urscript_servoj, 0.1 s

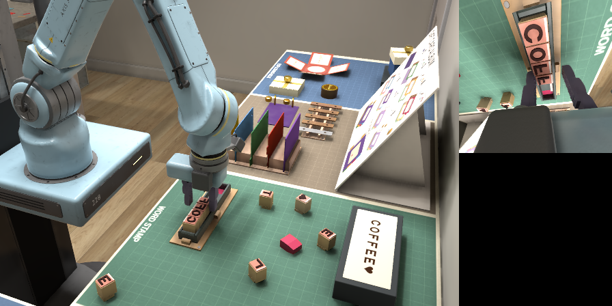R joints 3 30 -11 119 2 37 58, 483 -87 39, -1 1 -100, -100 -1 1, 39. Torso joints 462. Camera 761 -715 563, -31 80 -52, 93 36 0
servoj([0.0574, 0.5189, -0.1908, 2.0842, 0.0282, 0.6526, 1.0063])
rq_move(117)
set_torso([0.462])

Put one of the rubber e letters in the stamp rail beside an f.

servoj([0.0503, 0.4977, -0.2033, 2.0680, 0.0092, 0.6973, 1.0065])
rq_move(116)
